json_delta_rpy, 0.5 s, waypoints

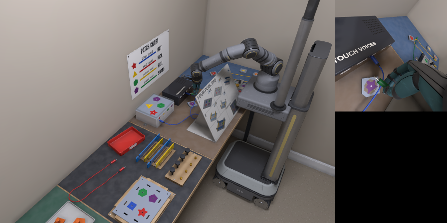R 432 244 95, -2 26 -97, 10 -96 -26, 5, tips 11 30 104, 19 47 105, 6 47 105. Base. Camera -152 1495 1093, 41 -65 -64, -85 -53 -1

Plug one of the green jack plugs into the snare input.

{"arm": {"position": {"x": 21.2, "y": -1.5, "z": -36.6}, "rotation": {"roll": -0.4, "pitch": 2.4, "yaw": -10.7}, "grip": 0.00, "thumb": {"thumb_x": 4.0, "thumb_y": 23.0, "thumb_z": -9.0}, "index": {"index_x": -1.0, "index_y": -10.0, "index_z": -4.0}, "middle": {"middle_x": -1.8, "middle_y": -10.6, "middle_z": -5.4}}, "base": {"forward": 0.0, "left": -0.1, "turn_left": 0.0}}
